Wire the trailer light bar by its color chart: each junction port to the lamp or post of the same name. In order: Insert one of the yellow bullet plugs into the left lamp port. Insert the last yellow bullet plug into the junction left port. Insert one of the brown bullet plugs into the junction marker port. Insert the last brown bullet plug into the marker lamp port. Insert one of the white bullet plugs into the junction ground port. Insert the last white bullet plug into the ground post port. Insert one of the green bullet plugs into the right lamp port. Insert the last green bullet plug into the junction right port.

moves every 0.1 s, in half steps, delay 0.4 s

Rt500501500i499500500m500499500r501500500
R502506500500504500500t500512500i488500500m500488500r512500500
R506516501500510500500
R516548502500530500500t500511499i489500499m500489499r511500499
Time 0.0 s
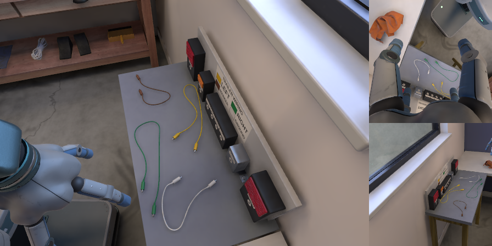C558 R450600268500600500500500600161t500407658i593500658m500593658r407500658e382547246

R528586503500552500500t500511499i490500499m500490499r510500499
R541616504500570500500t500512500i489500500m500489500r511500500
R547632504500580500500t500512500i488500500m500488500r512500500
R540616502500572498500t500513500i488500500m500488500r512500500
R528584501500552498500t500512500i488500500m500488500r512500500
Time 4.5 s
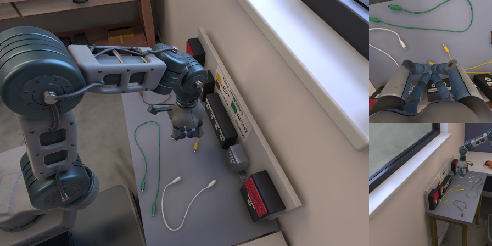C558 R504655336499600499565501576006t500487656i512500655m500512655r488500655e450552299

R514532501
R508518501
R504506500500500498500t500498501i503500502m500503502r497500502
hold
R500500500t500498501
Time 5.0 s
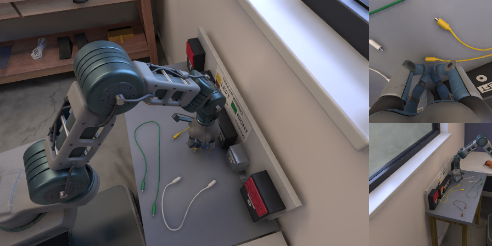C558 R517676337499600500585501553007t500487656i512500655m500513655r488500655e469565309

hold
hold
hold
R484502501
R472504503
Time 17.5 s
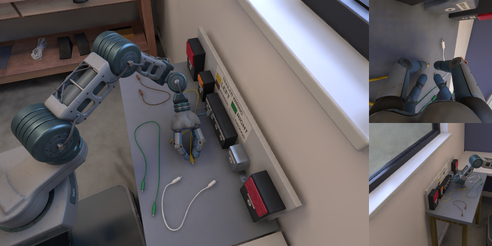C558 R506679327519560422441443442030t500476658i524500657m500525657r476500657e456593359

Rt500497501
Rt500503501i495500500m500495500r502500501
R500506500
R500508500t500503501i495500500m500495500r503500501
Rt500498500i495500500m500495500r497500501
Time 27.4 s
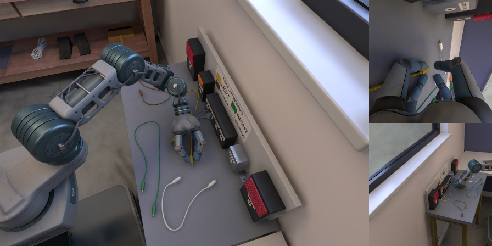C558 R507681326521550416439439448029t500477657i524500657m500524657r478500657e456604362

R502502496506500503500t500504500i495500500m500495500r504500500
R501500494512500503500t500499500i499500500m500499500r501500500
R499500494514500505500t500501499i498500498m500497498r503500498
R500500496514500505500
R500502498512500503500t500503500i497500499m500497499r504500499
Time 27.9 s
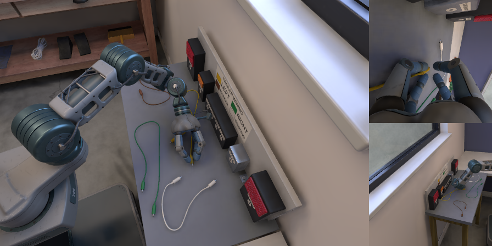C558 R507682326521551417440439448022t500480657i521500657m500521657r480500657e456604362

R500502500510500501500t500502500r503500499
R500502500506500501500
R500502500504500502500
hold
hold
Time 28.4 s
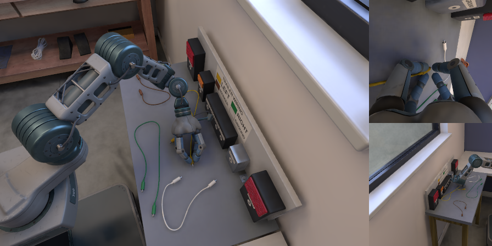C558 R507682325519561423442444441017t500481657i518500656m500517656r481500657e457593358

hold
R496502498500502502500
R490502497500504502500
R475502492500508500500
R459502488500514500500
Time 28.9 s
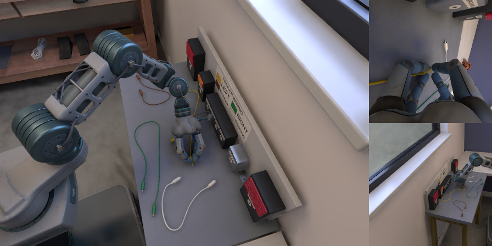C558 R507682325519563425442445440016t500481657i517500656m500516656r482500657e457591357

R446502485498518502500
R438502484498520502500
R436502484500522500500
R440502483500520500500
R455502486500516502500
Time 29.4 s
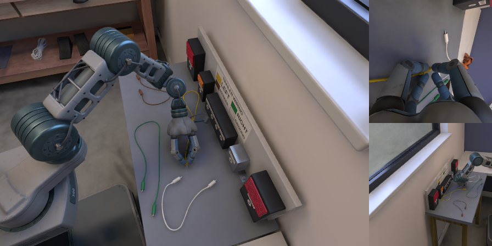C558 R501682323513563424438446444016t500481657i517500656m500516656r482500657e456589357

R469502491500512502500
R481502494
hold
hold
hold
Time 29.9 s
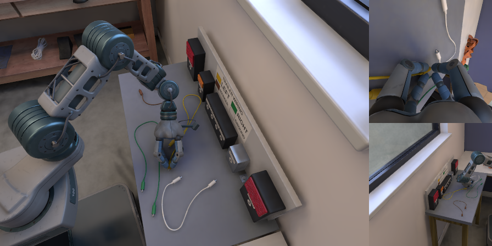C558 R486682320501563423429446455016t500481657i517500656m500516656r482500657e453585357

R501502490498502502500
R500502482
R502502478500502500500
R502502476
R500496480500498500500
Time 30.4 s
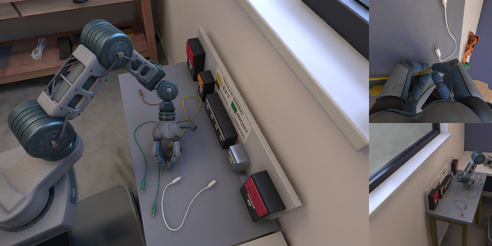C558 R484682319499563423429445456016t500481657i517500656m500516656r482500657e452584357

R495490484500496500500
R477490490500492500500
R463494495500488500500
R466500499500490500500
R478502498500494500500
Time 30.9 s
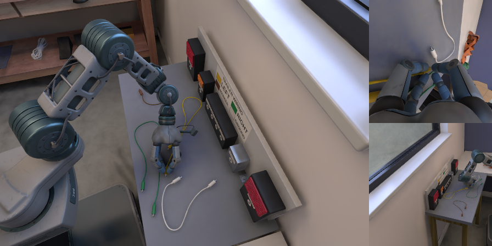C558 R484681314499563423429445456017t500481657i517500656m500516656r481500657e454583355

R490504499
hold
R500500500
hold
hold
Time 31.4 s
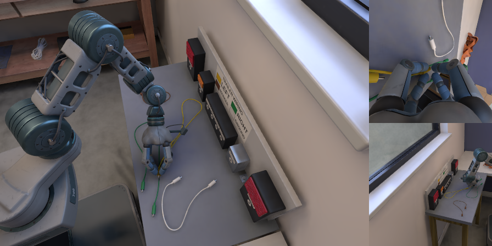C558 R477681313505563423432445451017t500481657i517500656m500516656r482500657e448578356

hold
R500500500496500500500i501500500m500501500r502500499
R500502500492500499500t500499500i503500501m500504501r499500500
R500504504490500499500t500496500i506500501m500507501r495500500
R500504504490500499500t500495500i507500501m500507501r494500500
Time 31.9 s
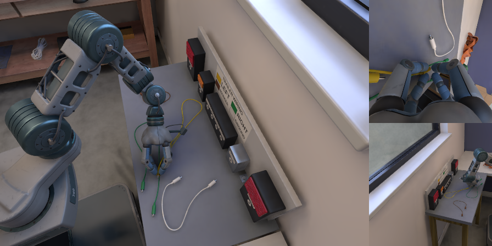C558 R477681313505563423432445451017t500481657i517500656m500516656r482500657e448578356

R500504504492500501500t500495500i505500501r495500501
R500504502494500501500
hold
hold
R502504500500512500500t500502501i495500500m500495500r503500501
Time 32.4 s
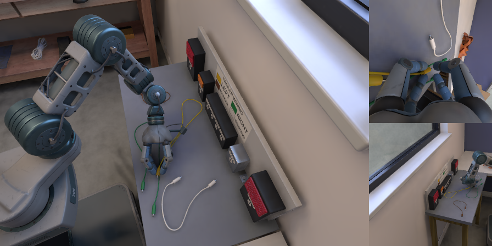C558 R477681314505557418432442455027t500477657i523500657m500523657r477500657e448582359

R502504500500526500500t500503501
R504504498500528500500t500503501i495500500r504500500
R504504498500524500500t500498500i495500500m500495500r499500500
R502504498500516500500t500501500i499500500m500499500r501500500
R502504498500510500500t500505498i494500497m500494497r508500497
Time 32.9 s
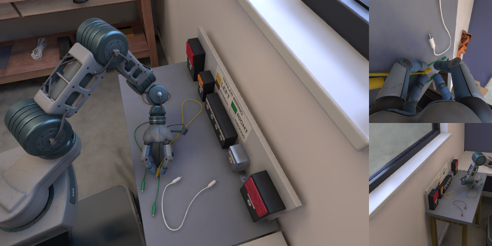C558 R477681314500556417429441461025t500478657i522500657m500522657r478500657e449585360

Rt500509496i488500493m500488493r514500493
Rt500511494i484500491m500484491r518500490
R500498500i488500493m500489493r517500491
R500490502500498500500t500508496i494500497m500495497r514500493
R501476516500490500500t500504499i501500500m500500501r508500496
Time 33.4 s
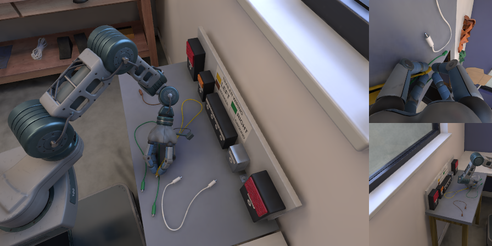C558 R477682314487556418424441473016t500481657i515500656m500516656r481500657e454588358

R501466534500482500500t500503499i502500501m500502501r506500497
R502458564500468500500
R502456590498456500500t500505498i499500500m500499500r508500497
R504462610498446500500
R505470620498438498500t500506497i497500498m500497498r510500495
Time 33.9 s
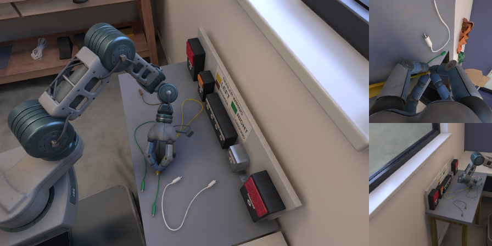C558 R478678316490556418425441469012t500481657i511500654m500511654r482500657e453587358

R505482622498436498500t500507497i495500497m500495497r512500494
R504492624498436498500t500508496i494500496m500494496r514500493
R505500622496436498500t500509496i493500496m500493496r515500493
R505500622498436498500t500510495i491500495m500492495r516500491
R505500622500436498500i492500496m500492496r516500492
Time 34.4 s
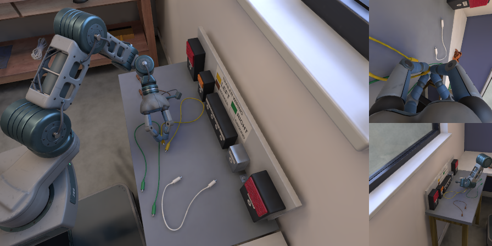C558 R480669343529555422447441439012t500481656i511500654m500512654r482500657e433582369

R507500622500436498500
R507502622500436498500
R509502620500434498500
R509502620502434498500
R511500617502436498500
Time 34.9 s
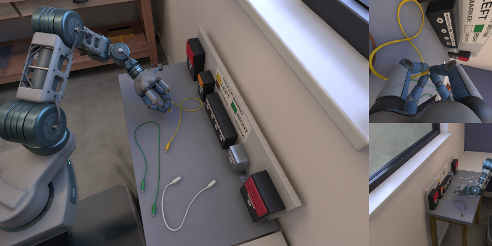C558 R483668377569553451490440421010t500481656i510500653m500510653r482500656e416585377

R511500614502438498500
R512502605502444498500
R522502584502456498500
R530502563502468500500
R542500538502482502500
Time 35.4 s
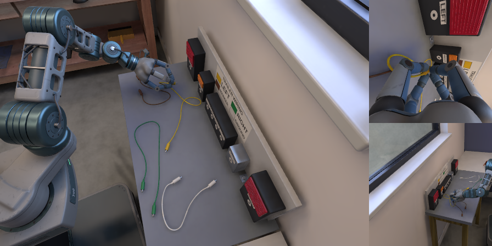C558 R485668412586551497534439429010t500481656i510500653m500510653r482500656e410585377

R546500522502492502500
R541502512t500508496i495500497m500495497r513499493
R531502505t500504498i500500501m500501500r508499496
R516500502t500503499i502500501m500502501r506499497
Rt500504499r506499498
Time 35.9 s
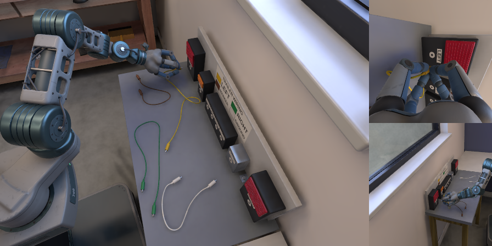C558 R492668431583550524554439442010t500481656i510500653m500510653r482500656e416585376

Rr506499497
Rr506499498
Rr507499497
hold
hold
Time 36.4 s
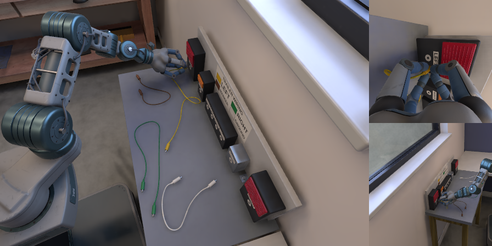C558 R497668432583550524554439442014t500480657i512500654m500513654r482500657e421587375

Rr507499497
Rr507499497
Rr507499497
Rr507499497
Rr507499497
Rr507498497
Rr507498497
Rr507498497
Rr507498497
Rr507498497
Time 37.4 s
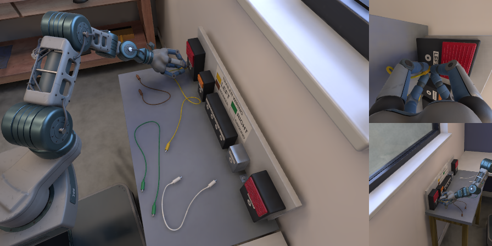C558 R497668432583550524554439442013t500480657i512500654m500513654r481500657e421587375

Rr507498497
Rr507498497
Rr507498497
Rr507498497
Rr507498497
Rr507498497
Rr507498497
Rr507498497
Rr507498497
Rr507498497
Rr507498497
Rr507498497
Rr506498497
Rr506498497
Rr506498497
Rt500505498r506498498
Rr506498498
Rr506498498
R500502502r507498497
R501510508498500502500r507498497
R501518516498502504500r507498497
R504520520499502506500r507498497
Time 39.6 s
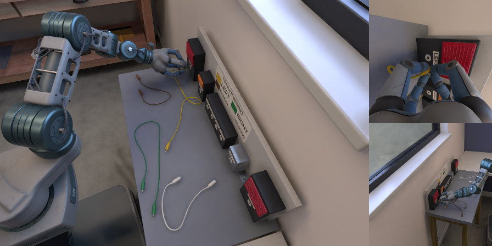C558 R497668432583550524554439442013t500481657i512500654m500513654r481500657e421587375

R504518522499502506500r507498497
R507512515r507498497
R511506509498500502500r507498497
R513502505500500502500r507498497
R514500503r507498497
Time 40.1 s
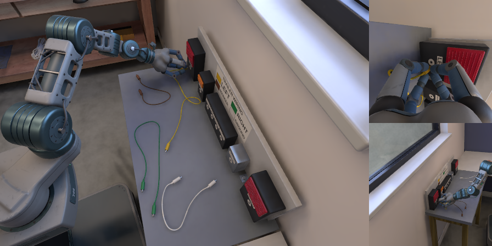C558 R498672435581554523555440442013t500481657i512500654m500513654r481500657e421591377

R514500505r507498497
R516500504r507498497
R516500502r507498497
R514498503r507498497
R510498503t500505498i498500499m500498499r509498496
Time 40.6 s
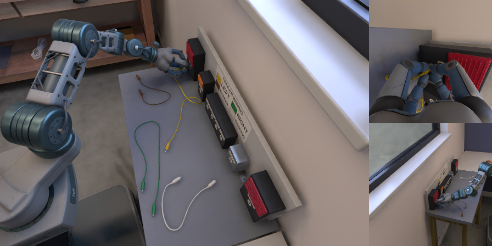C558 R500673438580555522556441442013t500481657i512500654m500513654r481500657e423594377

R510500501t500507497i497500498m500497498r511498494
R504500500t500508496i495500497m500496498r513498493
R498500496t500509496i494500497m500494497r514498493
Rt500510495i492500496m500492496r516498492
Rt500508496i494500497m500494497r514498493
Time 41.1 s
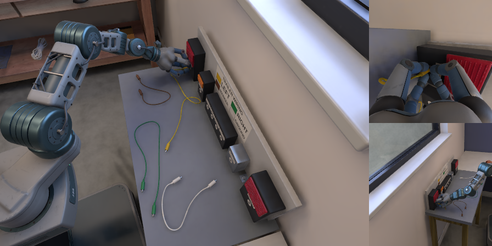C558 R503673439580555522556441442012t500481657i511500653m500511653r481500657e424596377

Rt500505498i500500501m500500501r508498497
Rt500503499i502500501m500502501r505498498
Rt500505497i499500499m500499499r508497496
Rt500510496i493500496m500493496r514497493
Rt500513493i488500493m500488493r520497489
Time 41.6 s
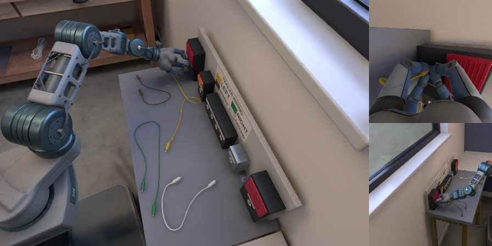C558 R503673438581555522556441442010t500481656i510500653m500511653r482500656e424595377

R500500500t500510495i493500496m500493496r514497492
R502500500r514497493
Rr514497493
R502498502r514497493
R506500501r514497493
